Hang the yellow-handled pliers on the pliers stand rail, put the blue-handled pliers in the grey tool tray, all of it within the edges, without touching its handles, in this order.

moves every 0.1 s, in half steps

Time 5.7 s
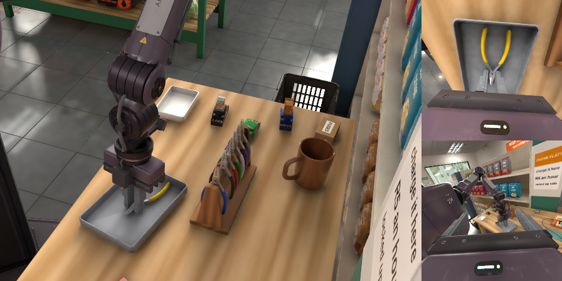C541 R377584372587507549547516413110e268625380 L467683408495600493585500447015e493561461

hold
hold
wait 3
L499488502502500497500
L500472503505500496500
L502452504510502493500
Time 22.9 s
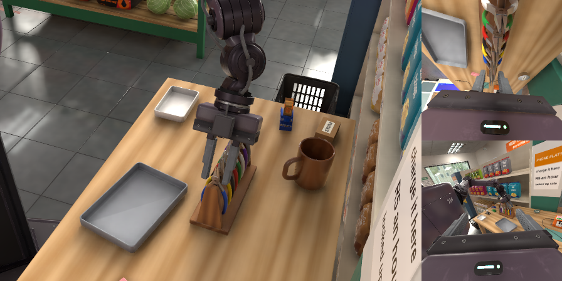C541 R377584372587507549547516413110e268625380 L506655401483587453594500466028e486571499

L497500500501500498497
L498500499501500498496
L497498500500500500500
hold
L498498503500500500497
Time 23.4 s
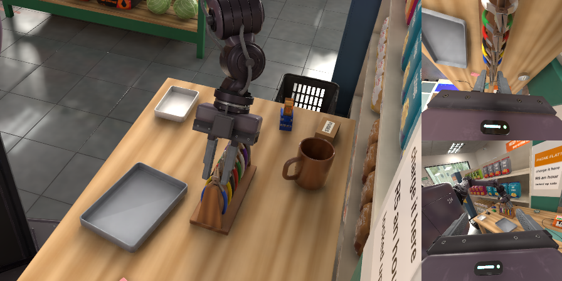C541 R377584372587507549547516413110e268625380 L506655401483587453594500466024e486572499

hold
L497498500500500500497
hold
L499498502500500500497
hold
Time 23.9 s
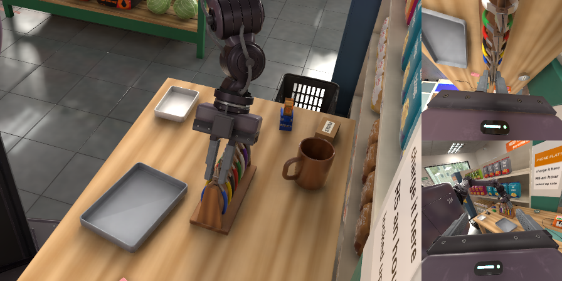C541 R377584372587507549547516413110e268625380 L506655401483587453594500466015e486572499

L497498500500500500497
hold
L497500500500500500497
hold
L498498503
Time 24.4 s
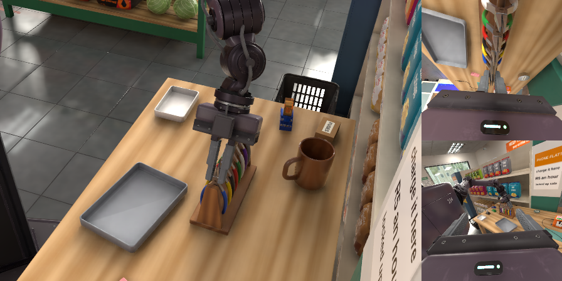C541 R377584372587507549547516413110e268625380 L506655401483587454594500466012e487572499

L498488503500500500496
L496474502500500500508
L497448500
L499426502
L499410502
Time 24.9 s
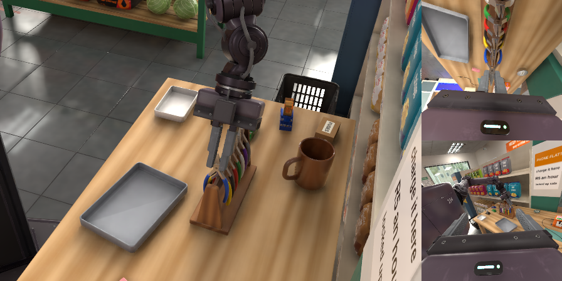C541 R377584372587507549547516413110e268625380 L506644401483587454594500466012e485569501

L496404499
L490408503501502498500
L483420507505502496500e500488493
L460446516515504493500e497470490
L435474523524508490500e491446489
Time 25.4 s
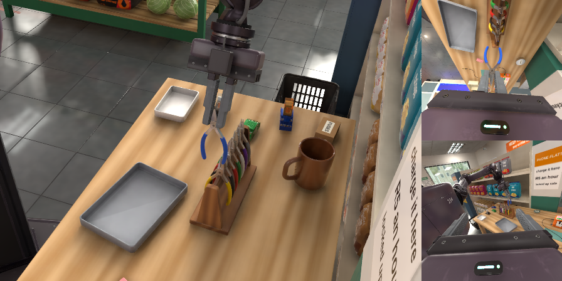C541 R377584372587507549547516413110e268625380 L502623403485590459593499464012e484564501

L420498527529510486500e484426481
L413514529530512485500e480420473
L422534528529512486500e482426463
L434550524528510488500e496446450
L448568522525508488500e508466440
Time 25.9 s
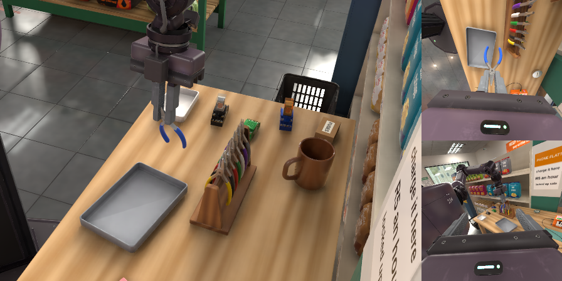C541 R376584372587507549547516413110e268625380 L481629409495599487589498455012e480546493

L457580519521508491500e520486431
L463580518520506492500e523492423
L467574516519506491500
L475554512512504494500
L483532510508502496500
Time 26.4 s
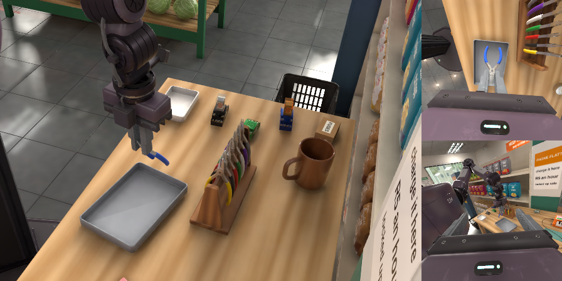C541 R377584372587507549547516413110e268625380 L472649413503600505586500450012e484542473

L493512507
L498502503
hold
hold
hold
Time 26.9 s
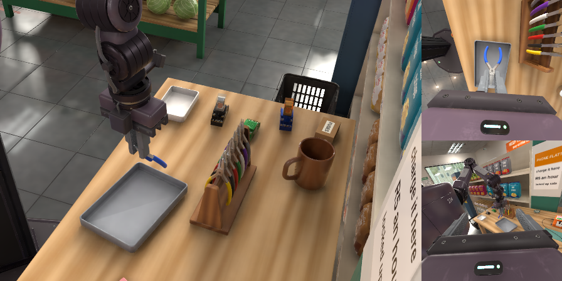C541 R377584372587507549547516413110e268625380 L471651414504600506586500449012e484542470

hold
L500498503
hold
hold
L500510500
L498524499
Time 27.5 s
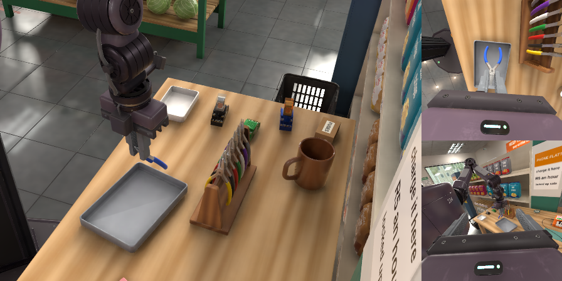C541 R376584372587507549547516413110e268625380 L471653414504600507586500449012e484542470

L497542498
L495556494
L488560486498500503500
L485554477
L481546472495500504500
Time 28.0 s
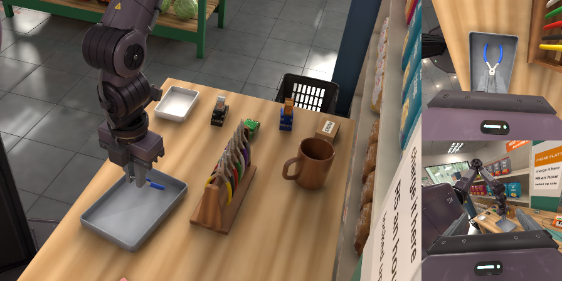C541 R377584372587507549547516413110e268625380 L469668409503600506586501449013e488547457

L478542469492500504500
L481544472490500503500
L483544476492500504500
L489540485492500504500
L494532491493500503500
